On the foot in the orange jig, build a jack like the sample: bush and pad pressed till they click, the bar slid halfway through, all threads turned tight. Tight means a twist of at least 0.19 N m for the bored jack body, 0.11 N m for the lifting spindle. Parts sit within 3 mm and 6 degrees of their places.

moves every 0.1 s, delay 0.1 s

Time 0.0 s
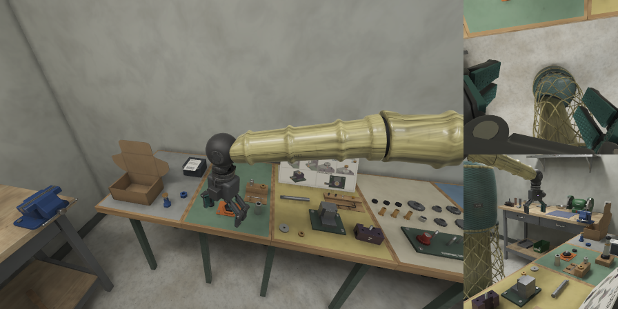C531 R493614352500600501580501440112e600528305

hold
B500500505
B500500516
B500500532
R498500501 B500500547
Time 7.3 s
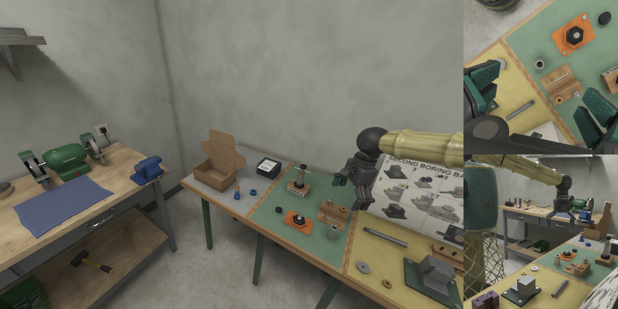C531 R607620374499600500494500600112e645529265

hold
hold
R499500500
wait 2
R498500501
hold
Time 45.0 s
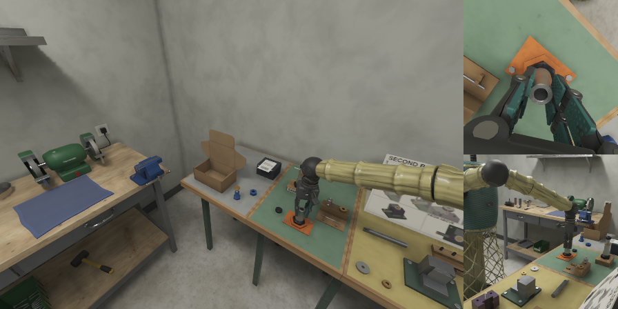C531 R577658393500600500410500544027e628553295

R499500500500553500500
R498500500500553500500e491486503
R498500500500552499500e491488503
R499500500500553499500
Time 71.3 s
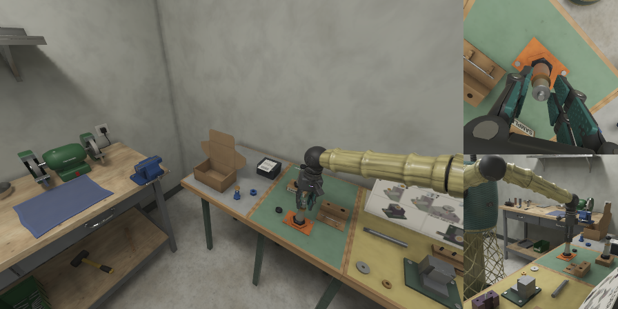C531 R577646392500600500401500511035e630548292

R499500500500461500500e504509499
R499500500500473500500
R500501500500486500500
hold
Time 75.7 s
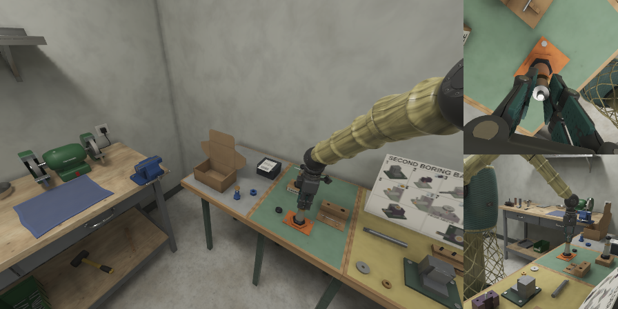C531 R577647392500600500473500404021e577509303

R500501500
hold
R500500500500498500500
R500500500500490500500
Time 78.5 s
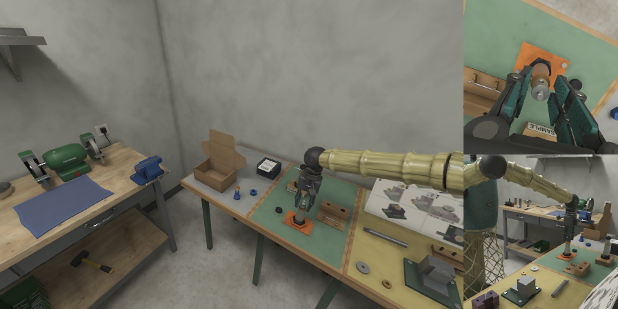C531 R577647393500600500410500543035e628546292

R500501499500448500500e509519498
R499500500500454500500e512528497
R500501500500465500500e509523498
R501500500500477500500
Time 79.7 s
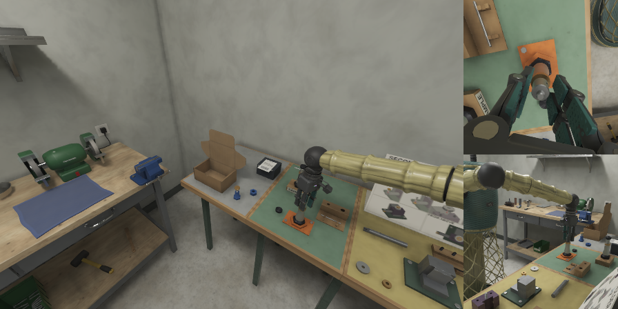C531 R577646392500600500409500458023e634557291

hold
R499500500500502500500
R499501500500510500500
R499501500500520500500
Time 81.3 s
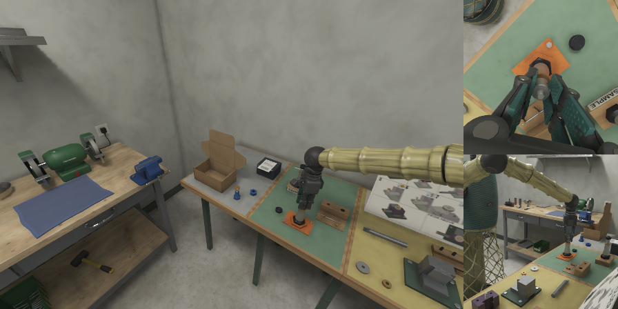C531 R577646393500600501517499599021e625540293

R500501500500554500500e488485503
R499501500500552500500
R499502500499553500500e485485504
R499502500499554500500
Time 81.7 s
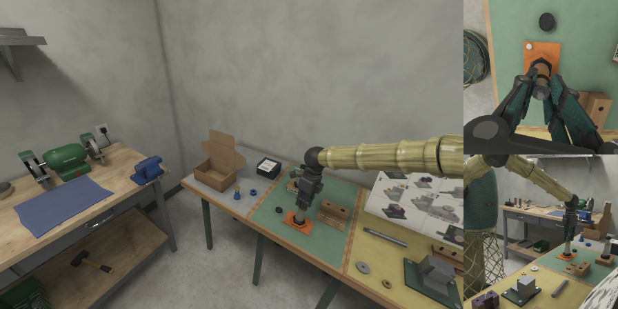C531 R577647393500600501583500556021e620533295

R499502500500555500500e481482504
R500502500500556500500
R500502500500556500500e478482505
R500502500500556500500
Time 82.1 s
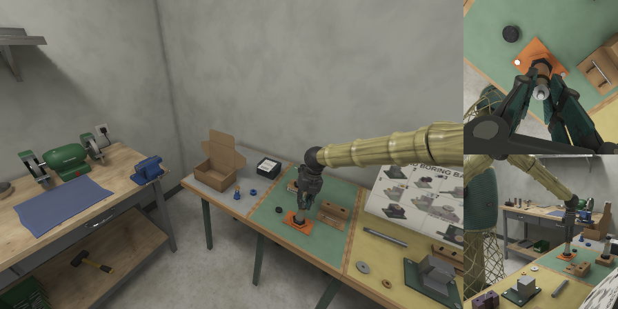C531 R577647393500600500597500476021e611525296

R499502500500555500500e474483506
R499502500500555500500
R500502500500556500500e471485506
R500502500500555500500
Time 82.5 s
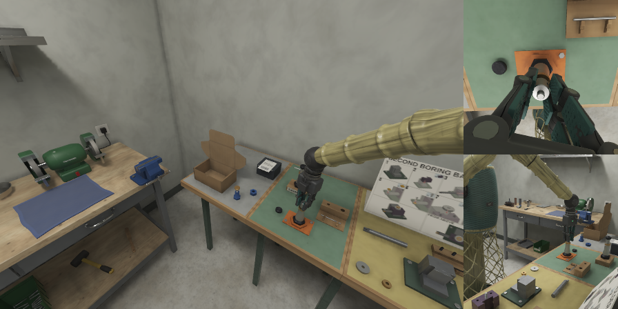C531 R577647393500600500538500407021e597516299

R500502500500553500500
R500502500500541500500e475491505
R500502500500527500500
R500502500500514500500
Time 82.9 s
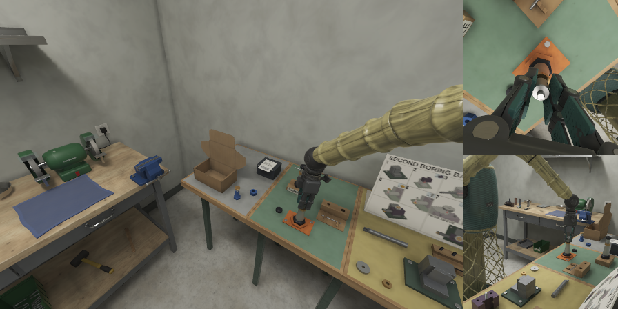C531 R577647393500600500480500402021e588512301

hold
hold
R500502500500499500514
hold
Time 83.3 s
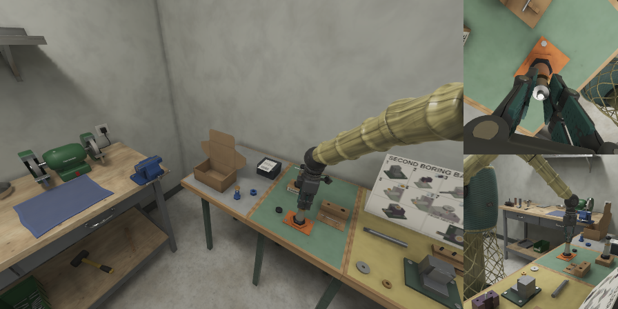C531 R577647392500600500472500404021e586511301

hold
hold
R499499500500498500500
R499500500500489500500
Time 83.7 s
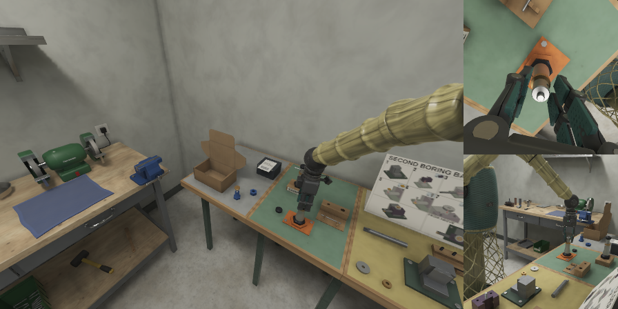C531 R577647392500600500473500404035e586511301

R499500500500477500500e515505498
R500500500500462500500
R501499500500450500500e531513494
R500500499500445500500
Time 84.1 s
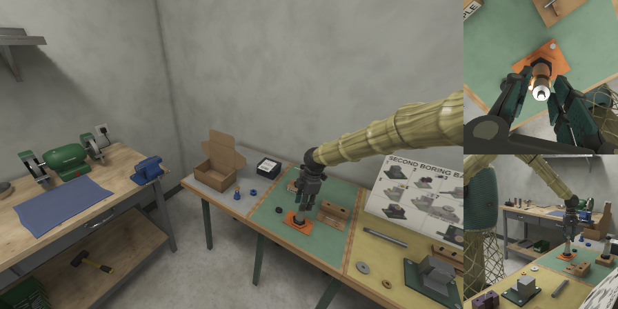C531 R577647393500600500527500404035e595515300

R500500500500445500500e531517494
R499500500500445500500
R500500500500445500500e528519494
R500500500500445500500
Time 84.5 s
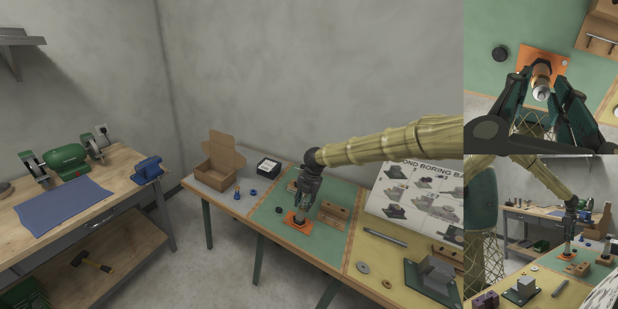C531 R577647392500600500585500447035e605521298

R500500500500445500500e524520495
R500500500500445500500
R500500499500445500500e520519496
R500500500500445500500
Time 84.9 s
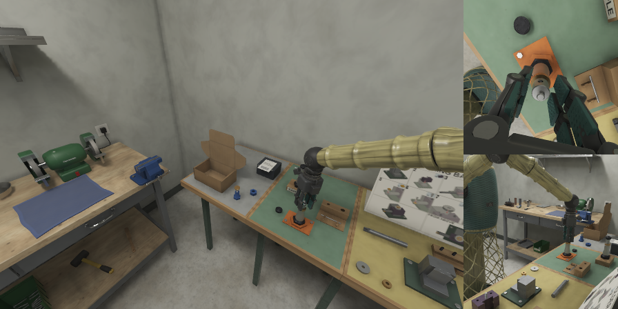C531 R577647392500600500596500528035e615529296

R500500500500447500500e516519497
R499500500500447500500
R500500500500448500500e513517497
R499500500500447500500
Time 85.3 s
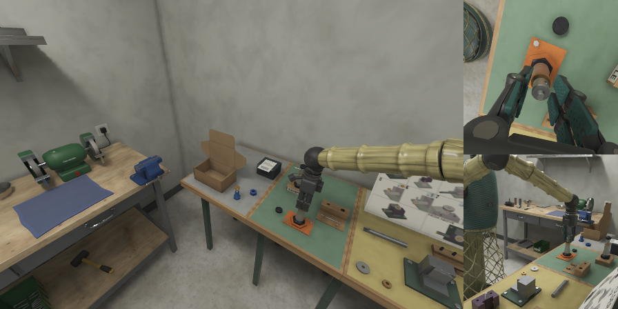C531 R577647393500600500546500589035e622537294

R500500500500447500500e511517498
R500500500500447500500
R500500500500446500500e509515498
R499500500500447500500
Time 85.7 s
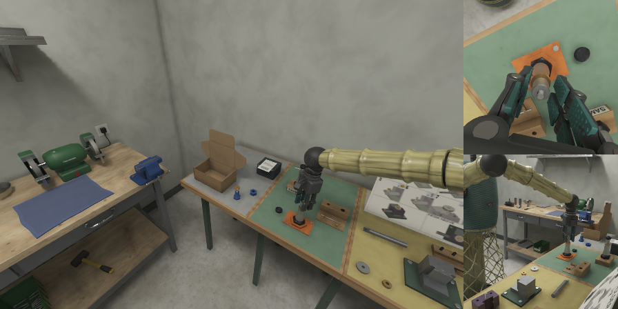C531 R577647393500600500468500595035e627544293

R499500500500448500500e508515498
R500500500500448500500
R500500499500449500500e506513499
R499499500500448500500
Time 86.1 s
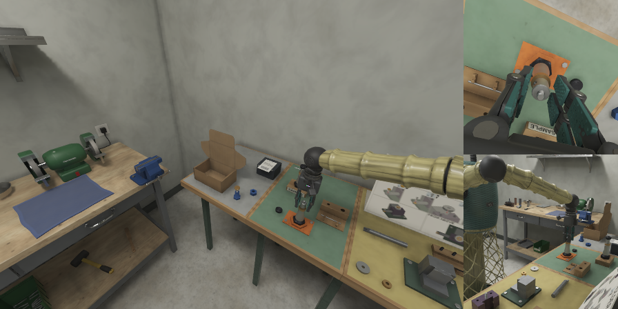C531 R577647393500600500410500543035e630550292

R499500500500449500500e509523498
R500500500500453500500e514536496
R501501500500462500500e510528497
R500501500500476500500
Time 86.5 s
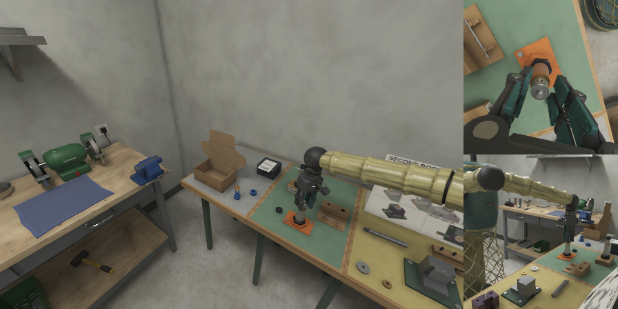C531 R577647392500600500404500472035e634560291

R498500500500489500500
hold
hold
hold
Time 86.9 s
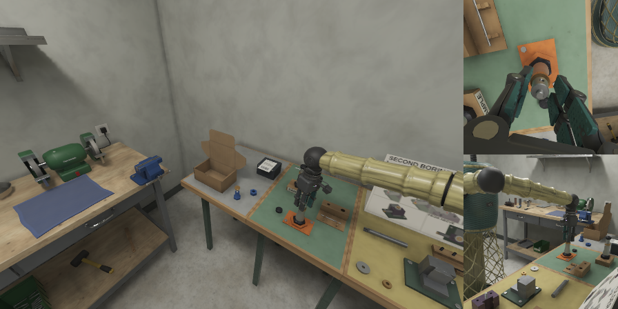C531 R577647393500600500409500458035e635562291

hold
R499499500500500500465
hold
hold
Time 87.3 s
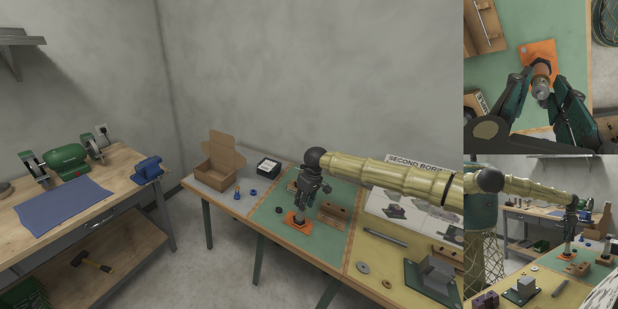C531 R577647393500600500409500458025e635562291

hold
R500500500500501500500
R499500500500509500500e500500500
R499501500500519500500
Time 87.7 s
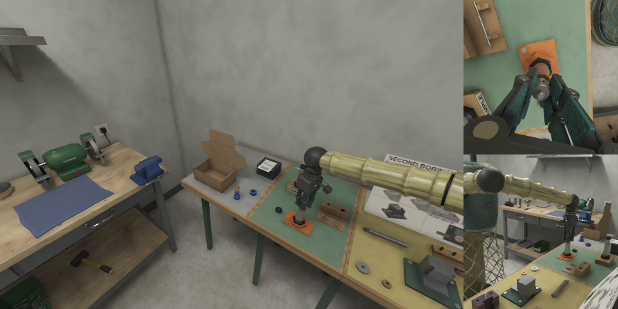C531 R577647393500600500408500460021e635562291

R499501500500533500500e498498502
R499501500500545500500
R500501500500550500500e498492500
R499501500500552500500e497495502
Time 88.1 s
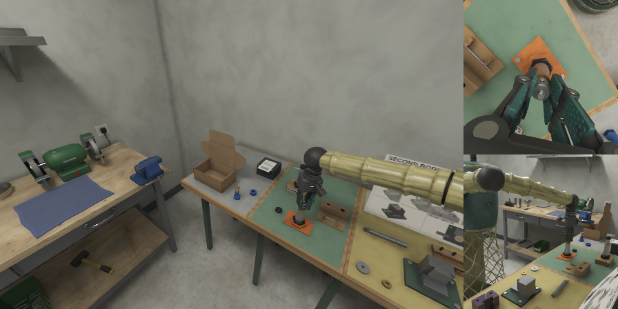C531 R577647393500600500403500523021e634559291

R499501500500552500500
R500501500500552500500e497492501
R499501500500552500500
R499501500500552500500e496490501
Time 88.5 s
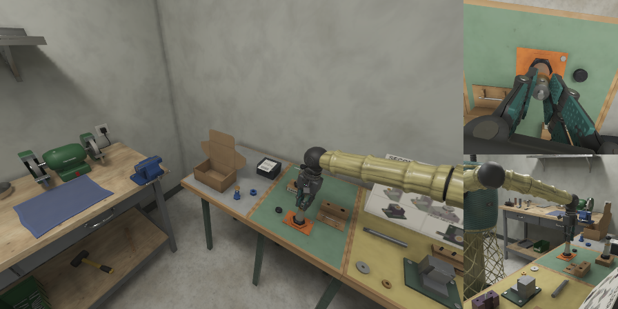C531 R577647393500600500440500580021e633557291

R499501500500552500500e496493502
R500501500500552500500
R500501500500552500500e496491501
R499501500500552500500
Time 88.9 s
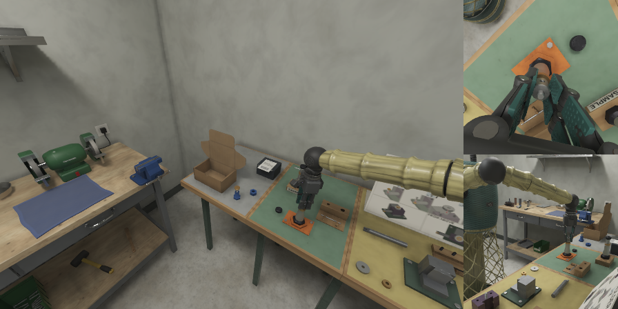C531 R577647393500600500515500599021e631552292

R499501500500551500500e494489502
R499501500500551500500
R499501500500552500500e493488502
R499501500500553500500
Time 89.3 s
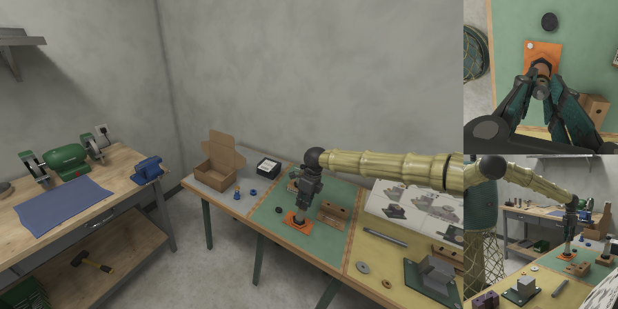C531 R577647393500600500580500560021e629547293

R500502500500552500500e492487502
R500502500500552500500
R499502500500551500500e490486502
R499502500500552500500
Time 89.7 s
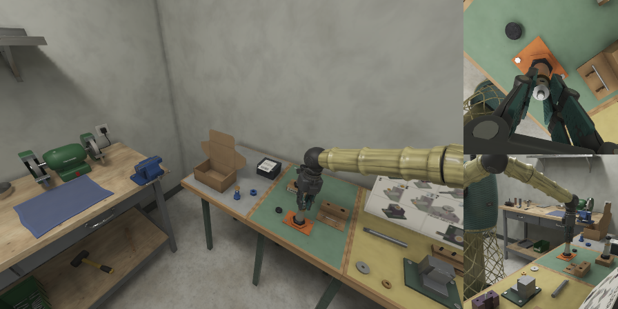C531 R577647393500600500597500476021e624539294

R499502500500553500500e488485503
R499502500500554500500
R499502500500555500500e485484504
R499502500500554500500
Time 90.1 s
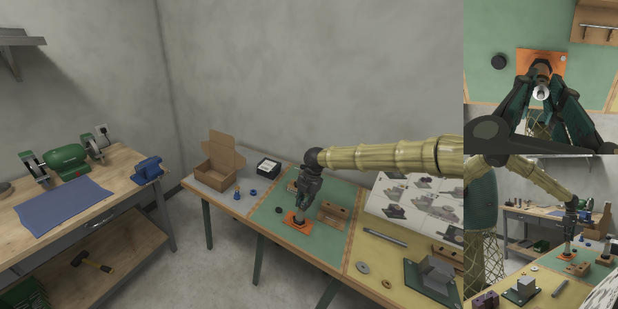C531 R577647393500600500558500418021e619533295

R500502500500544500500e486486503
R500502500500532500500
R500502500500518500500
hold
